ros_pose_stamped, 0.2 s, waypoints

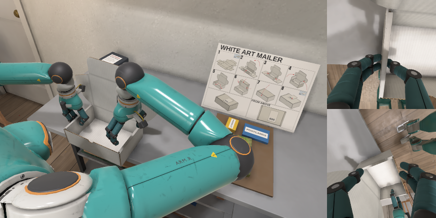R 378 -134 959, 7 14 -99, -91 41 -1, 82, tips 0 -50 146, 12 49 146, -12 49 147. L 425 118 858, 7 1 -100, -3 -100 -1, 5, tips 0 16 145, 12 -7 146, -12 -7 146. Base. Camera -47 -401 1503, 71 24 -67, 37 -93 5
right_pose: {position: {x: 0.3775, y: -0.1339, z: 0.9589}, orientation: {x: -0.540, y: 0.838, z: 0.039, w: 0.066}}
right_gripper: {position: 0.0818}
right_thumb: {thumb_x: 0.0000, thumb_y: -0.0499, thumb_z: 0.1457}
right_index: {index_x: 0.0115, index_y: 0.0491, index_z: 0.1464}
right_middle: {middle_x: -0.0115, middle_y: 0.0490, middle_z: 0.1467}
left_pose: {position: {x: 0.4250, y: 0.1178, z: 0.8575}, orientation: {x: -0.999, y: 0.015, z: -0.033, w: 0.004}}
left_gripper: {position: 0.0054}
left_thumb: {thumb_x: 0.0000, thumb_y: 0.0158, thumb_z: 0.1449}
left_index: {index_x: 0.0115, index_y: -0.0066, index_z: 0.1459}
left_middle: {middle_x: -0.0115, middle_y: -0.0068, middle_z: 0.1460}
base: {forward: 0.0000, left: 0.0000, turn_left: 0.000}

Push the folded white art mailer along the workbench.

right_pose: {position: {x: 0.4350, y: -0.1971, z: 0.9589}, orientation: {x: -0.576, y: 0.814, z: 0.040, w: 0.060}}
right_gripper: {position: 0.1261}
right_thumb: {thumb_x: 0.0000, thumb_y: -0.0754, thumb_z: 0.1459}
right_index: {index_x: 0.0115, index_y: 0.0743, index_z: 0.1466}
right_middle: {middle_x: -0.0115, middle_y: 0.0733, middle_z: 0.1472}
left_pose: {position: {x: 0.4937, y: 0.0806, z: 0.8575}, orientation: {x: -0.999, y: 0.014, z: -0.032, w: -0.003}}
left_gripper: {position: 0.0000}
left_thumb: {thumb_x: 0.0000, thumb_y: 0.0075, thumb_z: 0.1418}
left_index: {index_x: 0.0115, index_y: -0.0016, index_z: 0.1438}
left_middle: {middle_x: -0.0115, middle_y: -0.0014, middle_z: 0.1438}
base: {forward: -0.0001, left: 0.0003, turn_left: 0.000}
